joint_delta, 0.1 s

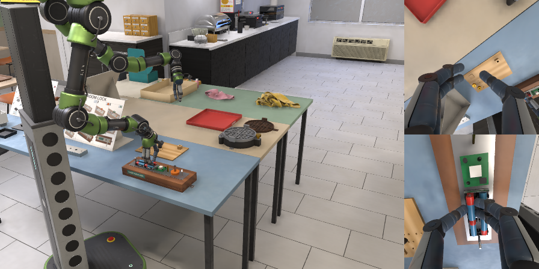R joints -13 -28 102 11 -35 162, 320 -155 74, 1 -1 -100, -91 -41 0, 10, tips 0 -15 145, 12 12 146, -12 12 146. L joints -4 38 55 40 -102 80, 666 114 266, 0 -1 -100, -32 -95 0, 27, tips 0 23 146, 12 -22 147, -12 -21 147. Torso joints 817. Base. Camera -400 -1577 902, 54 74 -40, 80 -59 -2

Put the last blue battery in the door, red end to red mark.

R518497526512474479502t500499500i500501500m500501500 L531436651513435533543t500522500i500478500m500477500 B500500500
